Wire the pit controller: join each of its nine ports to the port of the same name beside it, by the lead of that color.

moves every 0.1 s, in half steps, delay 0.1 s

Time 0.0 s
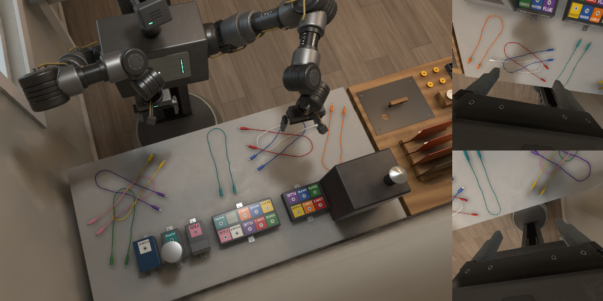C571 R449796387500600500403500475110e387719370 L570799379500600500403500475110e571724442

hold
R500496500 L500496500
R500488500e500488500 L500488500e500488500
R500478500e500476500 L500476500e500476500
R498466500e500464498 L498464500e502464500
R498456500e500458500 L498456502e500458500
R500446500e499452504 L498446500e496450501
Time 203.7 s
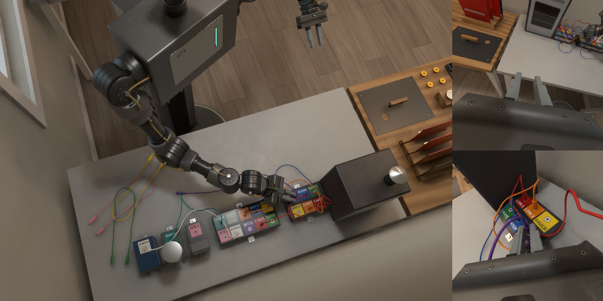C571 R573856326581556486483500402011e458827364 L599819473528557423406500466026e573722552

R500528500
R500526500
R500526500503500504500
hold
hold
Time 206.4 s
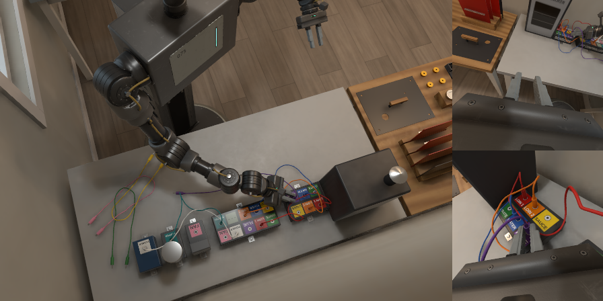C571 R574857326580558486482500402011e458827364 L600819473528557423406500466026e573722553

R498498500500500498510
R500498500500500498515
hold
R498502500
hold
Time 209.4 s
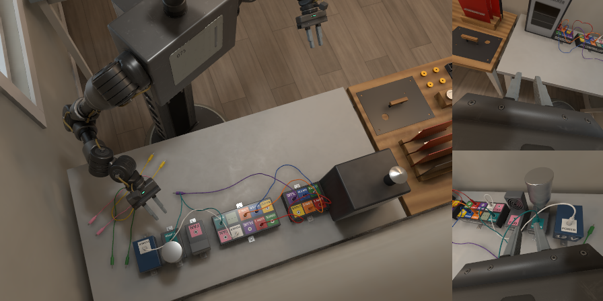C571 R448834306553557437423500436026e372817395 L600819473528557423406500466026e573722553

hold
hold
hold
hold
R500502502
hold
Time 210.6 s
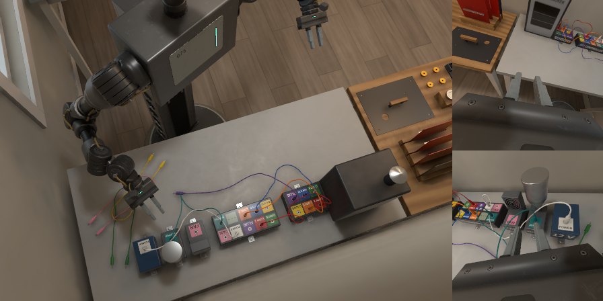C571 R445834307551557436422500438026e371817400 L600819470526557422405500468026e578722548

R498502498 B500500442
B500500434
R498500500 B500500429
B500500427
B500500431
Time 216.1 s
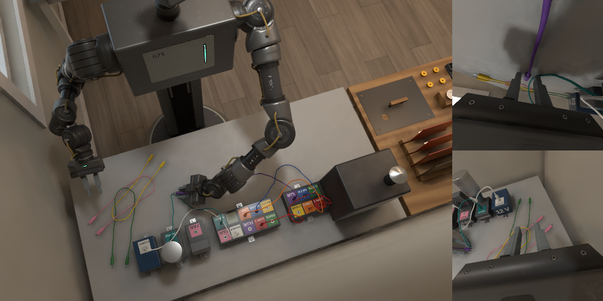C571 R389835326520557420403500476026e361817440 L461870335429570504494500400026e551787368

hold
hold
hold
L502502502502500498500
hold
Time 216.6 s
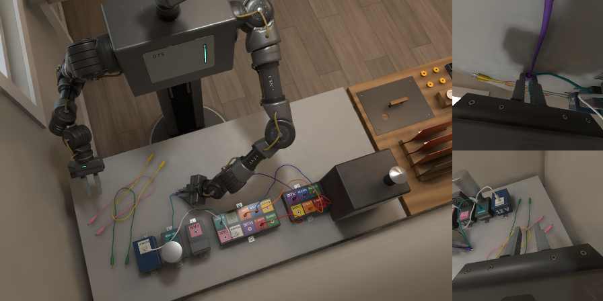C571 R389835326520557420403500476026e361817440 L462870334429570503494499400011e551787368

hold
hold
L516500501
L531494501
L532472499
L520448499
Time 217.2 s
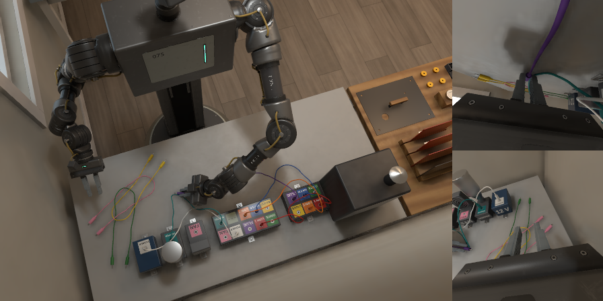C571 R389835326520557420403500476026e361818440 L465869335430571504495500400011e555785368

L508444499
L502456502
L500474500
hold
hold
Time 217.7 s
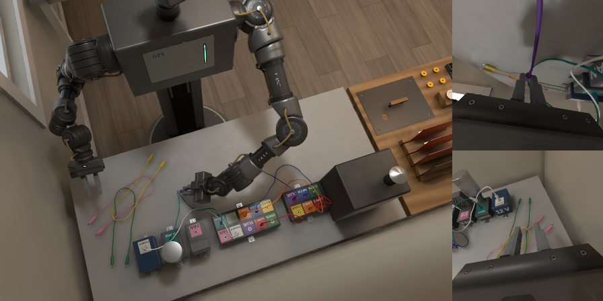C571 R389835326520557420403500476026e361817440 L467859334430571504495500400011e559780367

hold
hold
L508474501
L524448498495502497500
L553430491480506479500
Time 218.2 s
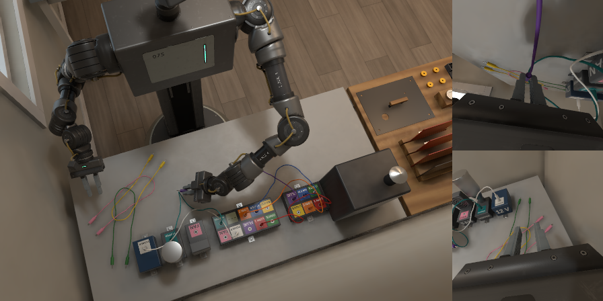C571 R389835326520557420403500476026e361817440 L469854334430572503494499400011e562776366

L579430487462510458500
L598436479449516438500
L609450472445522426500
L616466452450524417500
L620476431455524414500
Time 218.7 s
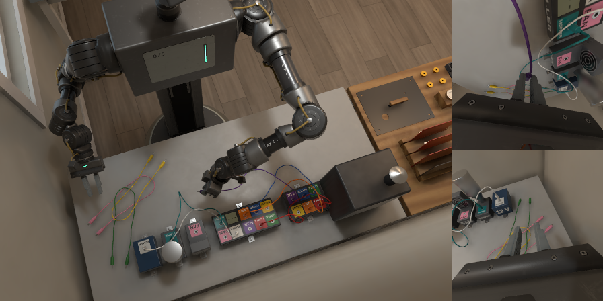C571 R389835326520557420403500476026e361818440 L492840328471593477471469410011e565749360

L623484412463524411500
L623488402471524412500
L621492400479522412500
L615498401483520414500
L589528424488514429500e407564489
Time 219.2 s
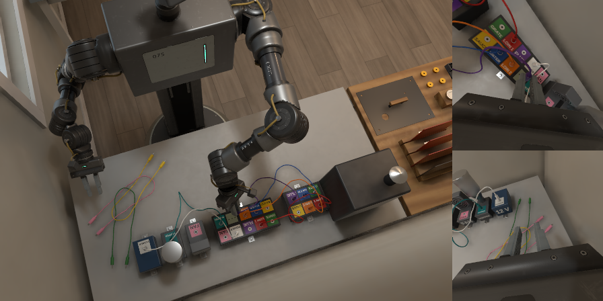C571 R389835326520557420403500476026e361817440 L522838305532583454434484426011e542739353

L555562452493508448500e429598498
L529578479497504468500e459608507
L511566494497502484500e475586510
L502548502e496562511
L498536502500500498500e497540509
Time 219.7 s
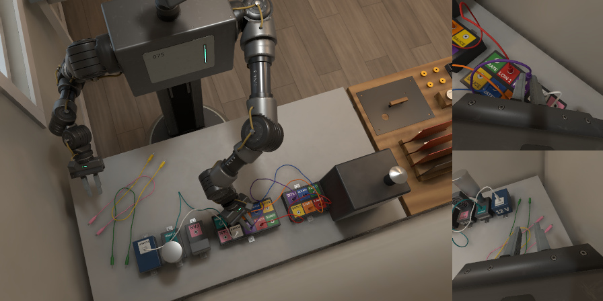C571 R389835326520557420403500476026e361817440 L530851298550571450430500429011e532757354

Le497522505
L500508502
hold
hold
L500510500
L500518500
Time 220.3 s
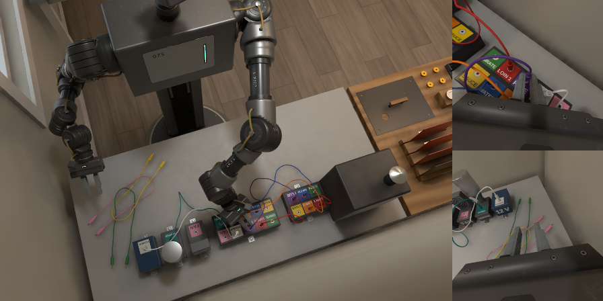C571 R389835326520557420403500476026e361817440 L530854298550570450430500429011e532762355

L500522500
L500524500
L500528500
L500528500
L500524500
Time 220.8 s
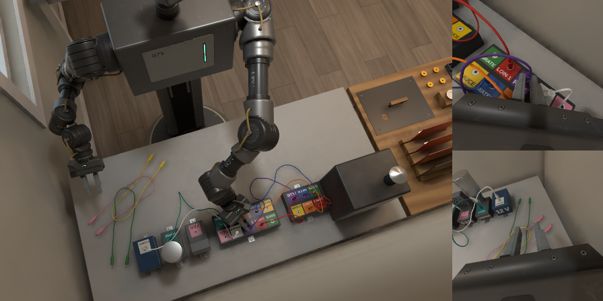C571 R389834326520557420403500476026e361817440 L530857298552569449430500429011e530765356

hold
hold
L500510500
L500498500
L500496500
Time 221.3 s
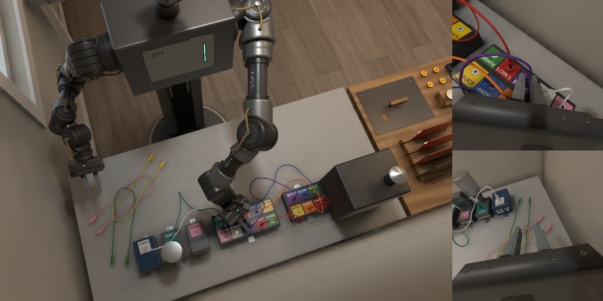C571 R389835326520557420403500476026e361818440 L529857298552569449430500429011e530765355

hold
L500496500
hold
hold
L500498500500500500510
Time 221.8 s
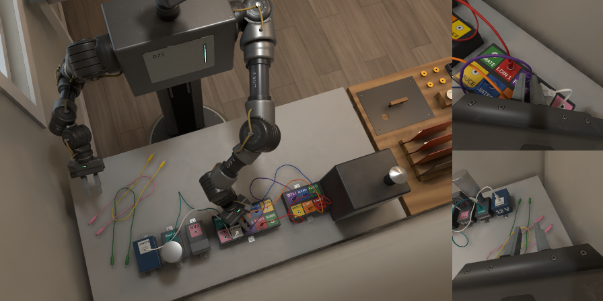C571 R389835326520557420403500476026e361817440 L530857298550571450430500429011e532764355

L500498500500500500515
hold
L500502500
hold
L498498502
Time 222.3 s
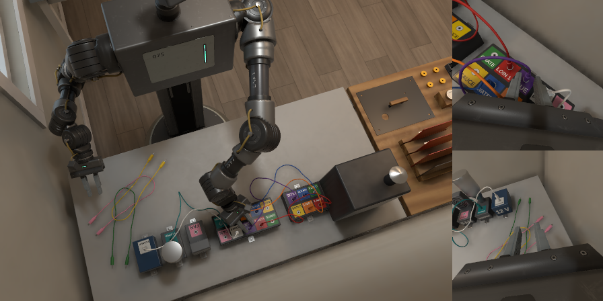C571 R389835326520557420403500476026e361817440 L530857298550571450430500429026e531764355

L488482514
L478462524
L467432534
L466408540500496500500e490432488
L495400556500488502500e492406487
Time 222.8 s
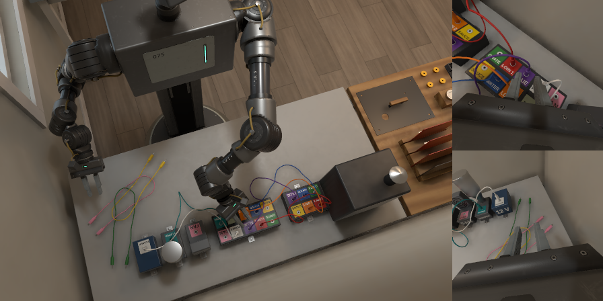C571 R389835326520557420403500476026e361817440 L524845304550571450430500429026e531755353

L530406572502480502500e500388490
L567424586502474502500e514388498
L585438593502472502500e511386504
L594446598502470502500e510390511
L592446598504470499500e507400515
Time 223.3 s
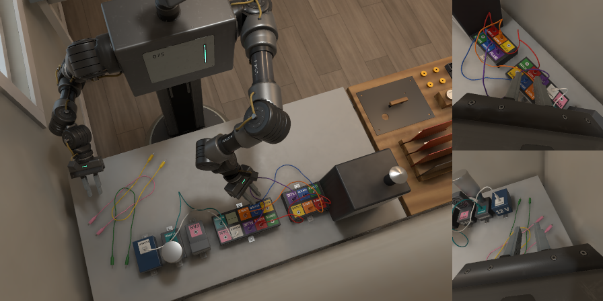C571 R389835326520557420403500476026e361818440 L538826325557572461445498417026e533727353

L590446598504470499500e525418518
L590446598502470500500e540430520
L592448598502470500500e539430524
L594448598502470500500e541434528
L592448600502470498500e552440530
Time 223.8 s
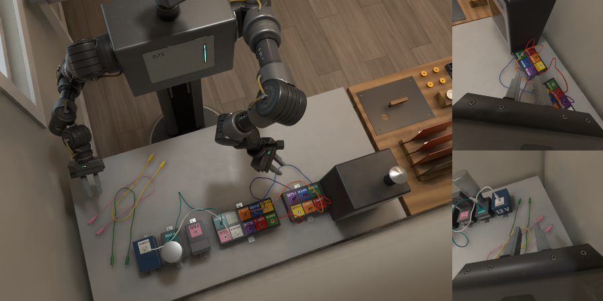C571 R389835326520557420403500476026e361818439 L561813348565573477466500406026e541709358

L588446599500470498500e560448532
L585448595499470496500e565456534
L580452588501474496500e573466536
L567464570502478498500e573478536
L546476547500486498500e553486528
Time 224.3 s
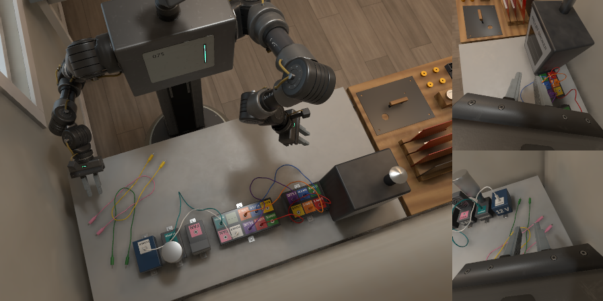C571 R389835326520557420403500476026e361818440 L581801370570571491488500401026e558698367

L522488525500492498500e524494512
Le507500503
hold
hold
hold
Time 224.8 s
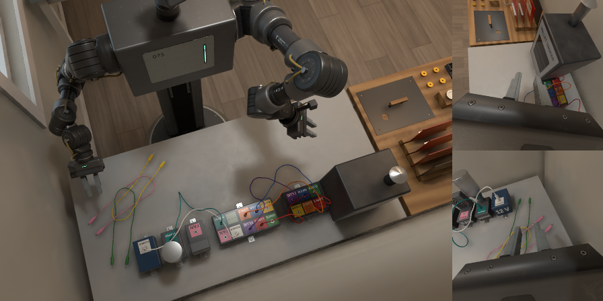C571 R389835326520557420403500476026e361818439 L583799373571571494491500400026e561698369

hold
R510498498498496500500
R523498492496490503500
R540498487494484503500
R558496482492476503500
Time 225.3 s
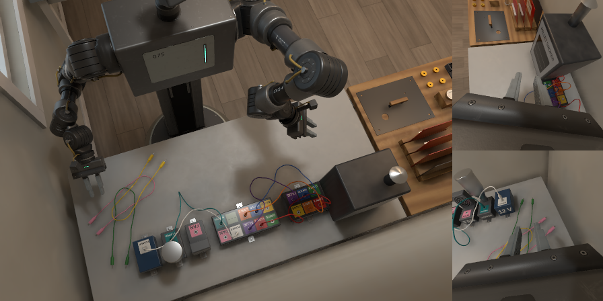C571 R392834325523556420404499472026e361818439 L583799373571570494491500400026e561698369

R576492481489468506500e502512461
R592488480485462509500e500514453
R608484480482456511500e505518444
R623478481476448512500
R634472488472442513500
